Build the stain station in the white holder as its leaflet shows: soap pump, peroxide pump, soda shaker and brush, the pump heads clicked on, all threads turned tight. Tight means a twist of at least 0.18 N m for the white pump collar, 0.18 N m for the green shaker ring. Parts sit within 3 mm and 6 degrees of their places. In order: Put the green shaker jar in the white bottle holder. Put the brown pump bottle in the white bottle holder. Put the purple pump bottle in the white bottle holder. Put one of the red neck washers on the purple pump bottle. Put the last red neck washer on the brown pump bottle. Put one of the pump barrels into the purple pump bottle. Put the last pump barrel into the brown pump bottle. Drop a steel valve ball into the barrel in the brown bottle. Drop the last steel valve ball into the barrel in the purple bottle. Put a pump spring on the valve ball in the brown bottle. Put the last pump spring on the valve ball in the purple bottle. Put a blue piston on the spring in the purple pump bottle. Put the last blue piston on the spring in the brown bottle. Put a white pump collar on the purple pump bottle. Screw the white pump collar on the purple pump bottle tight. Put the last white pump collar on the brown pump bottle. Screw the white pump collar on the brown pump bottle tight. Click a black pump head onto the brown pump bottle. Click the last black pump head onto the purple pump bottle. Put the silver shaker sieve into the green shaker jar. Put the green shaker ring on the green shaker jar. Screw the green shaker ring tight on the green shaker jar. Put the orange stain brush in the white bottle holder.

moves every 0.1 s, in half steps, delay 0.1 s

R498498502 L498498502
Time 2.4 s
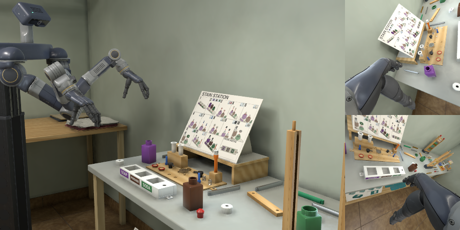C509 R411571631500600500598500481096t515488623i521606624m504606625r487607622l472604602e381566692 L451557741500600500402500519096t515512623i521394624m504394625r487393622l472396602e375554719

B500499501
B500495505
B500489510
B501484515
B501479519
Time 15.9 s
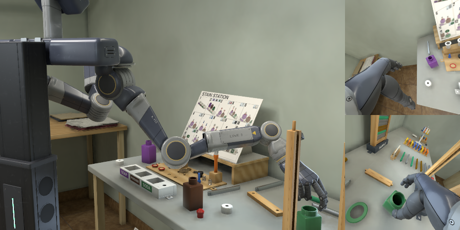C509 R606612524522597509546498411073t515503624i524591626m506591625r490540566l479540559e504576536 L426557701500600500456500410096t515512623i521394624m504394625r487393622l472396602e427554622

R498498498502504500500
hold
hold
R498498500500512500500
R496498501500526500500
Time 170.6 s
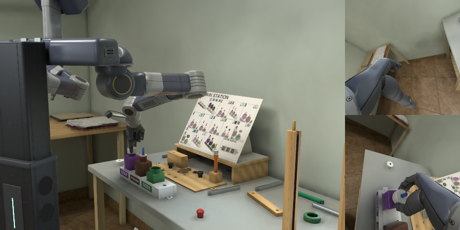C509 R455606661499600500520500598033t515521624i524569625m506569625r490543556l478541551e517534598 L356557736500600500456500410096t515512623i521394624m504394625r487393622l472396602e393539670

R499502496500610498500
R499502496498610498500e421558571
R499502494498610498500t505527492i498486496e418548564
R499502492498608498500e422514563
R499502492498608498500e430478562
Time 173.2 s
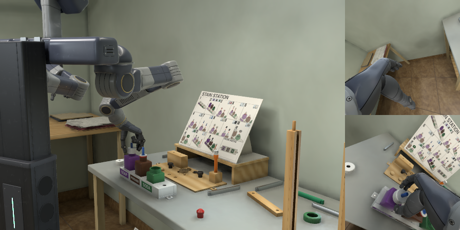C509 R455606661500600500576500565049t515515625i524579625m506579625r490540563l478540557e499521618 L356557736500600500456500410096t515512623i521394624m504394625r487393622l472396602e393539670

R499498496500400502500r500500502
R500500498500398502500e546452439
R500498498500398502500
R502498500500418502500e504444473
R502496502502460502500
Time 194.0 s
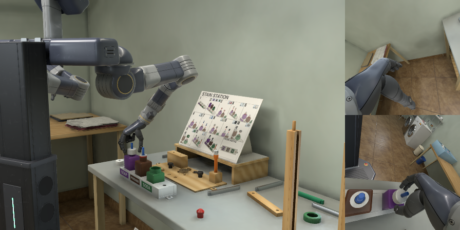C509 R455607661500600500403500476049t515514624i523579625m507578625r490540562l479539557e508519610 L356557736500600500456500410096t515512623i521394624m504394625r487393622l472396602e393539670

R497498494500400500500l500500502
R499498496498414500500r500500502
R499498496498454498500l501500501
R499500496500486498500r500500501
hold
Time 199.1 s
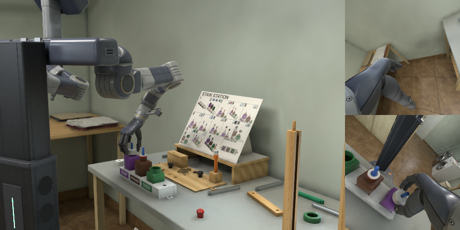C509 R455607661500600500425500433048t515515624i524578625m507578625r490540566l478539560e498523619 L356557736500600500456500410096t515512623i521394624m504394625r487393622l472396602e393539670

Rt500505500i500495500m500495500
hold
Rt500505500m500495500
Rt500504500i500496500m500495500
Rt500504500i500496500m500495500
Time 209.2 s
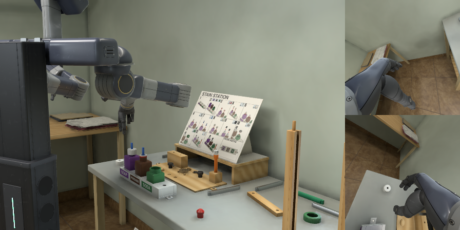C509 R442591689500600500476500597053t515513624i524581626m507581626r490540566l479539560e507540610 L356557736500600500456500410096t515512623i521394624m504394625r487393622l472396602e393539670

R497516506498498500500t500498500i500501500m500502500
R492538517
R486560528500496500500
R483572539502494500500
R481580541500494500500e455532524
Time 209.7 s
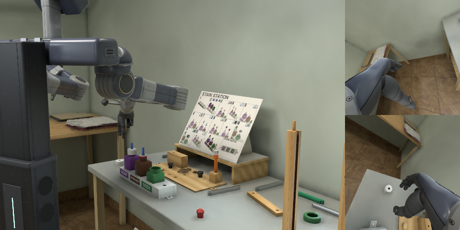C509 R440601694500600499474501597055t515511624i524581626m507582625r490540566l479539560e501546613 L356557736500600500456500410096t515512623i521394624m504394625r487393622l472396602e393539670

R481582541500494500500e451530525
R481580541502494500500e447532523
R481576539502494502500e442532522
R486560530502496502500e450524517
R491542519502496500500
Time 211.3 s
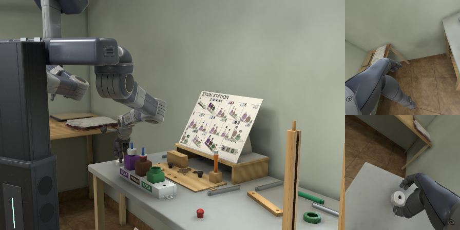C509 R434633708500600499467500595056t515511624i524582626m507583625r490540566l479539560e481558619 L356557736500600500456500410096t515512623i521394624m504394625r487393622l472396602e393539670

hold
hold
R501500496t500505500i500496500m500495500
R501502496i500495500
R501502496t500505500i500495500m500495500
Rt500504500i500494500m500495500
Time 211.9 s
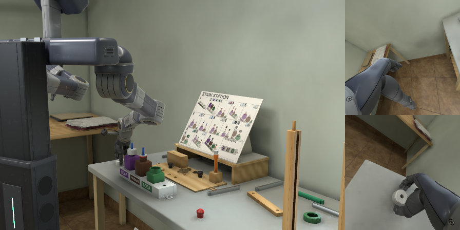C509 R434634709500600500467500595049t515514624i524579626m507579626r490540566l479539560e481559619 L356557736500600500456500410096t515512623i521394624m504394625r487393622l472396602e393539670

Rt500504500i500494500m500495500
Rt500504500i500494500m500495500
R499498496t500504500i500494500m500494500
Rt500504500i500493500m500495500
Rt500499500i499499500m500494500
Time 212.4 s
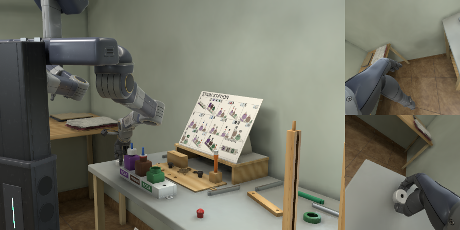C509 R434635708500600500467500595037t515519625i524571626m507572626r490540566l479539560e480559619 L356557736500600500456500410096t515512623i521394624m504394625r487393622l472396602e393539670

R501494496t500507499i499497499m500498499
R501474496t501514497i499494498m500496498r500500497l500500498
R503446496502498500500t501521496i499491498m499494497l501500497
R504418487502492500500t501519496r500500497e540464499
R509400479500484500500t501519496i499490497m499491497r500500497l501501497e550456495
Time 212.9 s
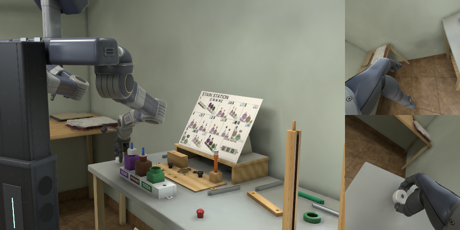C509 R434627708500600500466500594033t515521624i524569626m506570625r490540564l479539557e486554619 L356557736500600500456500410096t515512623i521394624m504394625r487393622l472396602e393539670

R516396466498474500500m500491497r500500497e555460487
R522400455498462500500r500500497l500500498e557468476
R530410439500450500500r500500497l500500498e560478466
R535422429500440502500e555488460
R538438422498434502500t502518496i498490498r500501497l500501498e545496460
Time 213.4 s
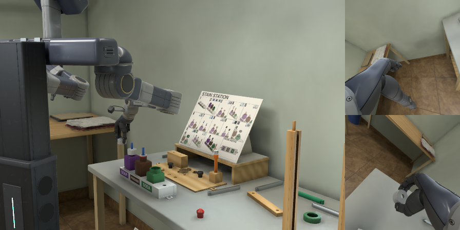C509 R439603699501600501441500581033t515521624i524568625m506570625r490540560l479540554e499547614 L356557736500600500456500410096t515512623i521394624m504394625r487393622l472396602e393539670

R538450420498430500500e534498465
R537462418500428500500e526502470
R540472420498428502500r499501499l500501499e521500475
R540478420498430502500e516498482
R540482420498430500500e512496486
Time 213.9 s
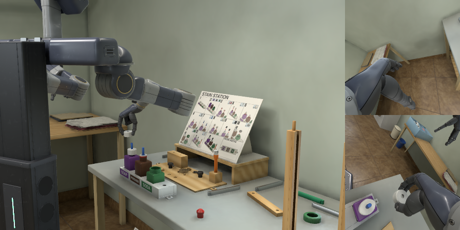C509 R451590676500600501403500524033t515521624i524568626m506570625r490541557l478541552e511546603 L356557736500600500456500410096t515512623i521394624m504394625r487393622l472396602e393539670

R539484418498430500500r500502499l500501499e511496488
R539484418498430500500e511490490
R540486420498430500500e511488490
R538490420498430500500e509492491
R538498420498430500500e515478488
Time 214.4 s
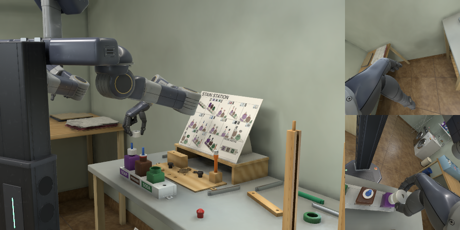C509 R462587654501600501408501461033t515521624i524568626m506570625r490543556l478542551e515544598 L356557736500600500456500410096t515512623i521394624m504394625r487393622l472396602e393539670

R536510424498434500500e519458489
R527524444498452500500e515466490
R516534466498472502500e505488495
R506524485498486502500
hold
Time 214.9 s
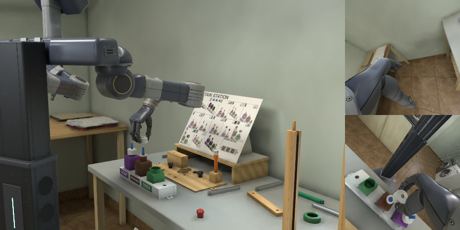C509 R469592640500600500434500425033t515521624i524568626m506570625r490543556l478542551e518538595 L356557736500600500456500410096t515512623i521394624m504394625r487393622l472396602e393539670

R498500498
hold
hold
hold
R501506496
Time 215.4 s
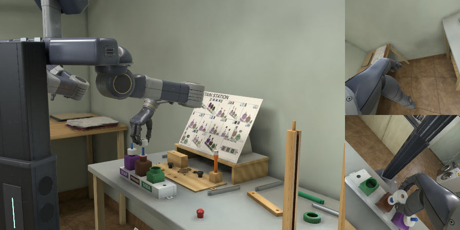C509 R469592640500600500434500424033t515521624i524568626m506570625r490543556l478542551e518538595 L356557736500600500456500410096t515512623i521394624m504394625r487393622l472396602e393539670

R501516496
R500526498
R500530498
R500530498
R500524498502500498500
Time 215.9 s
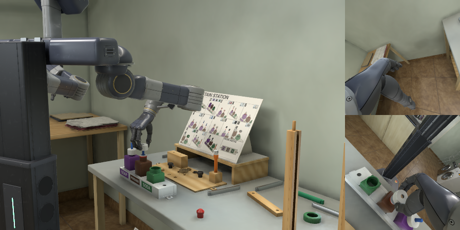C509 R470599640500600500434500425033t515521624i524568626m506570625r490543556l478542551e517542595 L356557736500600500456500410096t515512623i521394624m504394625r487393622l472396602e393539670

R500518498
R499516496
R500514498
R500514498
R500514498e497502504
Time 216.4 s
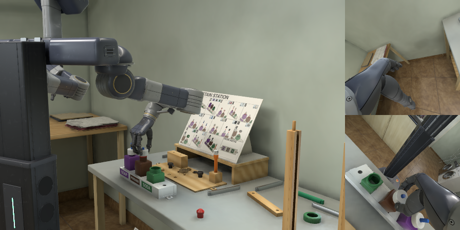C509 R470604640501600500434501424033t515521624i524568626m506570625r490543556l478542551e517545595 L356557736500600500456500410096t515512623i521394624m504394625r487393622l472396602e393539670

R498514498e497500506
R498508498
R500504498
hold
hold
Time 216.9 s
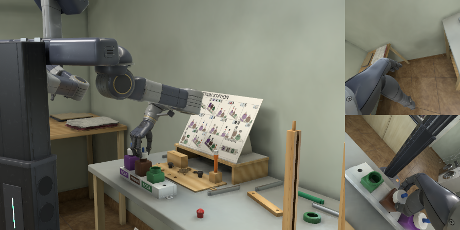C509 R469606640500600500435501424033t515521624i524568626m506570625r490543556l478542551e516545595 L356557736500600500456500410096t515512623i521394624m504394625r487393622l472396602e393539670

R500500498500544502500t502522495i499489497m500490497
R498502498500590502500t502526493i499486496m500488496e528526426
R500502498500606500500t502527492
R500502498500606500500e523526400
R500500498500608500500t504527493m499487496
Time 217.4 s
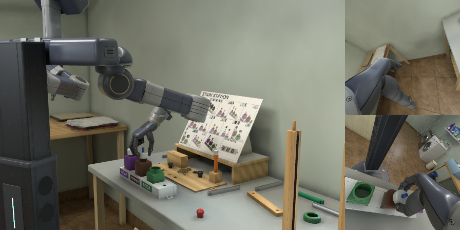C509 R469606640500600500401500486032t513521624i525568625m507570625r490543556l478542551e522550577 L356557736500600500456500410096t515512623i521394624m504394625r487393622l472396602e393539670

R500502500500608500500e510518398
R500502500500604500500
R502502498500600500500
R502502498502596500500e485532431
R500502498502594500500t505526492i497486496e471552447
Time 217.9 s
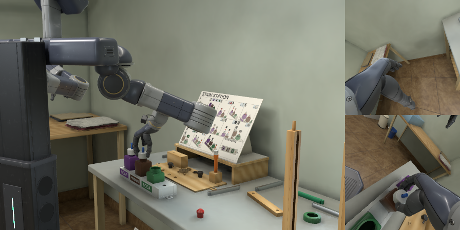C509 R469606640500600499425501566032t514522624i525568625m507570625r490543556l478542551e524553557 L356557736500600500456500410096t515512623i521394624m504394625r487393622l472396602e393539670

R500502498500594500500
R500502498500596500500
R502502498500600500500
R502502500500604498500
R502500500500608498500
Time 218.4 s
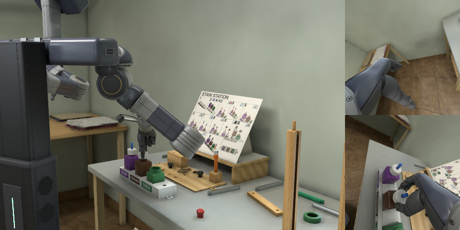C509 R469606640499600500505500600032t515521624i524568625m506570625r490543556l478542551e513571549 L356557736500600500456500410096t515512623i521394624m504394625r487393622l472396602e393539670

R502500498500608498500
R501500496500592498500
R499502496500552498500
hold
R501500496
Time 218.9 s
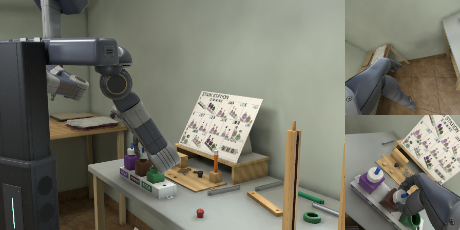C509 R470606641500600501570499571032t515521624i524568625m506569625r490543556l478542551e493588563 L356557736500600500456500410096t515512623i521394624m504394625r487393622l472396602e393539670

hold
hold
hold
Rt503523494i498488497m499490496
R500500498500498500500t501510499i499495499m500496499
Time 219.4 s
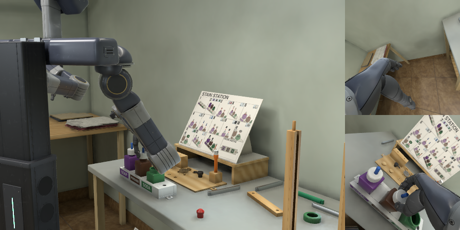C509 R470606641500600500570499571032t516521624i524568625m506569625r490543556l478542551e493588563 L356557736500600500456500410096t515512623i521394624m504394625r487393622l472396602e393539670

Rt500499500i500501500m500501500
R501500496500494500500t500498500i500502500m500502500
R499498496500458500500t500497500i500503500m500503500e538476467
R500496498500418500500t500497500i500504500m500504500
R499498496500398500500t499494500i500508500m500507500r500499504l501498502
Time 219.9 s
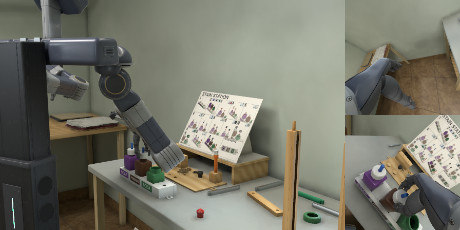C509 R470606641500600500553500585039t516518624i524571626m506572625r490543556l478542551e497586560 L356557736500600500456500410096t515512623i521394624m504394625r487393622l472396602e393539670

R499498494500394502500t499496500l500499503
R497500496500394502500t499499500r500498507l501498506
R498498498500398502500t500501500l500499504
R500496500502404502500r500501503
R500496500502406502500r500500502l500500502
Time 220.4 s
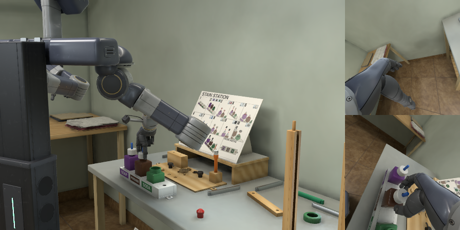C509 R470607640501600499452501588049t515515624i524579626m506579626r490541563l478540557e520559550 L356557736500600500456500410096t515512623i521394624m504394625r487393622l472396602e393539670

R500496500502406502500r500500502
R498496500502402502500
R498498500500398502500l500500501
R498498498500396502500r500499501
R498498498500394502500e490484602
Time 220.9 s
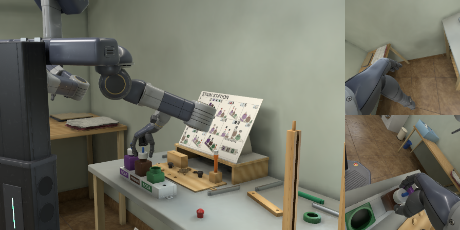C509 R470606640500600500403500525049t515515624i524579626m506579626r490541565l478540558e524553563 L356557736500600500456500410096t515512623i521394624m504394625r487393622l472396602e393539670

R498498498500394500500l501500501
R498498498500394500500e476472606
R498498498500394500500l501499501
R499500496500396500500e464470594
R499500496502396500500e463458586
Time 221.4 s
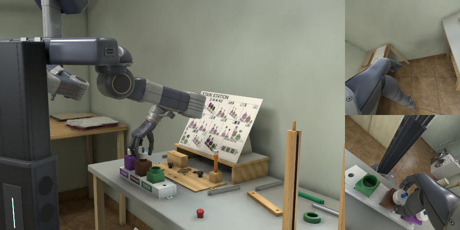C509 R469606640500600500427500432049t515515624i524579626m506579626r490540566l479539560e518547590 L356557736500600500456500410096t515512623i521394624m504394625r487393622l472396602e393539670

R500498498502418500500e470456565
R500498498500460500500
R502500498
hold
hold
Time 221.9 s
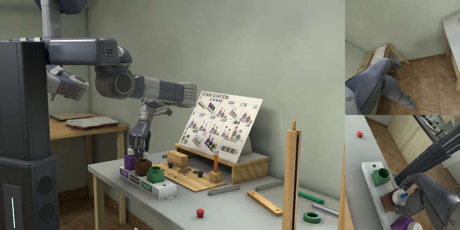C509 R470606640500600500466500406049t515515624i524579626m506579626r490540566l479539560e512540603 L356557736500600500456500410096t515512623i521394624m504394625r487393622l472396602e393539670

hold
Rt500504500i499495500m500495500
Rt500505500i499494500
Rt500505500i500494500m500495500
Rt500504500i500494500m500495500
Rt500504500i500494500m500495500
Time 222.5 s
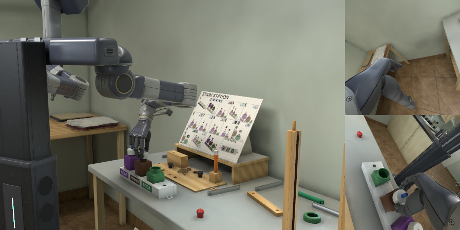C509 R469606640500600500466500406039t515519624i524573626m506573625r490540566l479539560e512540603 L356557736500600500456500410096t515512623i521394624m504394625r487393622l472396602e393539670

Rt500499500i500494500m500495500
Rt500505499i500497499m500498499
Rt501516497i499493498m500494498r500501498l500500498
Rt502526493i498490497m500491496r500500497
Rt502527493i498488497m500489496l501500497
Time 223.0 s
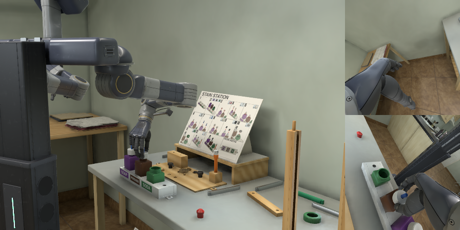C509 R470606640500600500465500406034t515521624i524569626m506570625r490540565l479539559e512540603 L356557736500600500456500410096t515512623i521394624m504394625r487393622l472396602e393539670

R499498496500508500500t502527492i498486496m500487495r500500497
R499500496500544500500t502526493r500500497l501501497e517504476
R500502498500582500500r500500497
R500502498500602500500r500500497l500500498e538524424
R500502498500606500500r500500497l500500498
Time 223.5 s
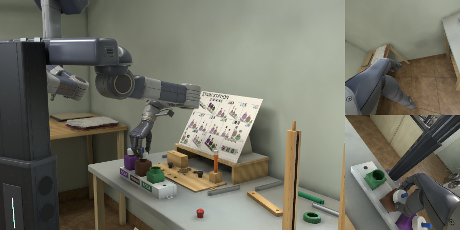C509 R469606640500600500430500428032t515522624i524569625m506570625r490540561l479540555e518543593 L356557736500600500456500410096t515512623i521394624m504394625r487393622l472396602e393539670

R500502498500606500500e534522405
R500502498502606500500
R500502498502606500500r500501498l500501498e521514398
R500502498500604500500
R502502498500598500500e509496420
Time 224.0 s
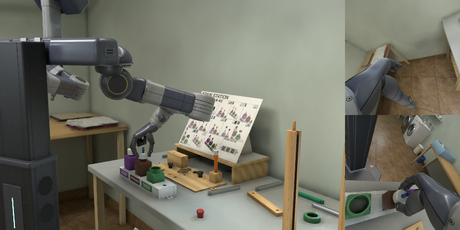C509 R469606640500600500400500510032t515522624i524569625m506570625r491540558l479540553e525547571 L356557736500600500456500410096t515512623i521394624m504394625r487393622l472396602e393539670

R502502498500592500500m499488496r499501499l500501499
R502502498500586500500e496510444
R499502496500584500500e475560447
R499502496500584498500t504526492r500502499e462586457
R500502498500588498500
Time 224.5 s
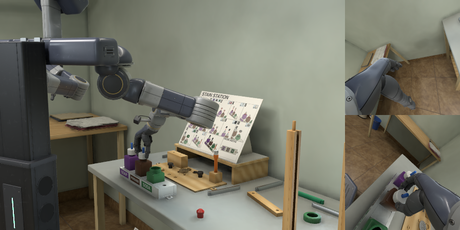C509 R469607640500600500442500581032t514522624i524569625m505570625r490541556l478541551e524551553 L356557736500600500456500410096t515512623i521394624m504394625r487393622l472396602e393539670

R500502498500592498500
R500502498500598500500
R502502500500604500500
R502502498498606498500
R500500498498604498500e419572586
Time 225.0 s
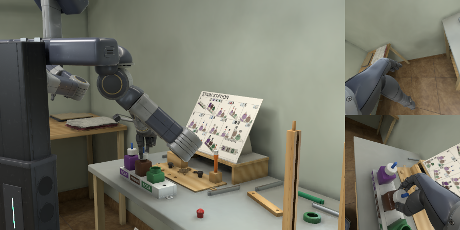C509 R470607641499600501535499593032t516522624i524569625m505570625r490543556l478541551e504581556 L356557736500600500456500410096t515512623i521394624m504394625r487393622l472396602e393539670

R499502496498570498500
R497502494498528498500
hold
Rt502526493i498485496
hold
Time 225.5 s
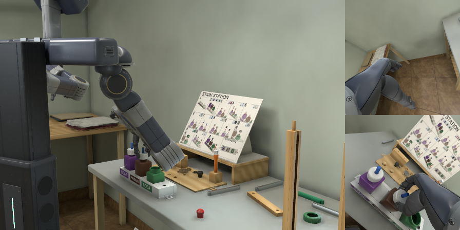C509 R470607640500600501570500571032t516522624i524569625m505570625r490543556l478541551e496586564 L356557736500600500456500410096t515512623i521394624m504394625r487393622l472396602e393539670

hold
R500502498
hold
R499502496
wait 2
Rt501516496i499491498m500493498
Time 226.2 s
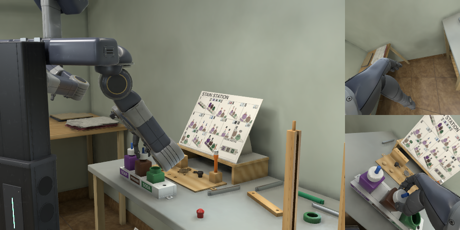C509 R470607640500600500570500571032t516522624i524569625m505570625r490543556l478541551e496586564 L356557736500600500456500410096t515512623i521394624m504394625r487393622l472396602e393539670

R499502496500498500500t500503500i500498500m500499500
R499502496500500500500t500499500i500501500m500501500
R500502498500494500500t500498500i500502500m500502500
R498502498500458500500t500497500i500503500m500503500
R500500498500418500500t500494500i500507500m500506500r500499501l500499501e566448437
R499498496500400500500i500507500m501507500r500499502l501498503
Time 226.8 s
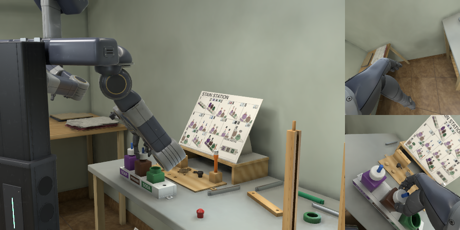C509 R469607640500600500560500580038t516519624i524572626m505572625r490543556l478541551e499584561 L356557736500600500456500410096t515512623i521394624m504394625r487393622l472396602e393539670

R499498496500396500500m501505500r500498506l500498505
R497498496500398502500t499499500m501502500r500499504
R497498496500400502500r500497504
R500496498502406502500r500498503l500501503
R500496502502414502500t500501500r500499503
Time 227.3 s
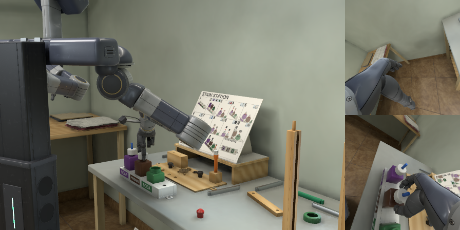C509 R469608639501600499462501593049t515514624i524579626m506579625r490540562l478539556e522555551 L356557736500600500456500410096t515512623i521394624m504394625r487393622l472396602e393539670

R500496502502416502500r500500502l501500502
R498496500500414502500r500500502l501500501
R498496498500410502500r500500502
R498498498500402502500r500501501l500500501
R498498498500398502500r500501501e490496592
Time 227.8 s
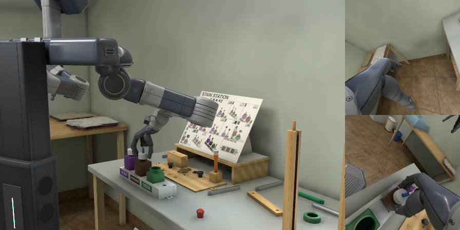C509 R470607640501600500407501536049t515515624i524579626m506579625r490539565l479540558e525549566 L356557736500600500456500410096t515512623i521394624m504394625r487393622l472396602e393539670

R498498498500396502500l500499501
R498500498502396500500e478482604
R498500498502396500500
R500498498500398500500e465474598
R499498496500398498500
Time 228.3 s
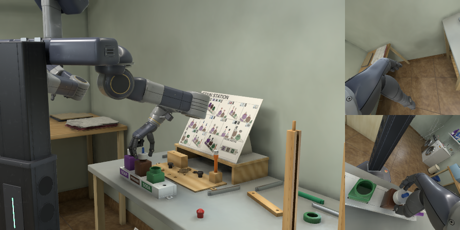C509 R469607640499600500418500443049t515515624i524579626m506579625r490540566l479539560e518545592 L356557736500600500456500410096t515512623i521394624m504394625r487393622l472396602e393539670

R499500496500406498500e462472576
R500500498500444500500
hold
hold
hold
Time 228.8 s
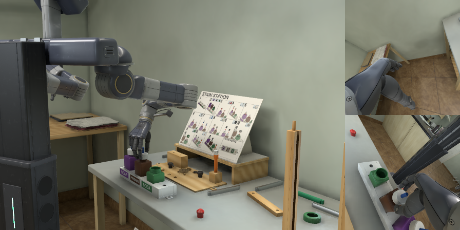C509 R469607640500600500459500409049t515515624i524579626m506579625r490540566l479539560e513541602 L356557736500600500456500410096t515512623i521394624m504394625r487393622l472396602e393539670

hold
Rt500505500i500494500m500495500
hold
Rt500505500i500494500m500495500
Rt500504500i500494500m500495500
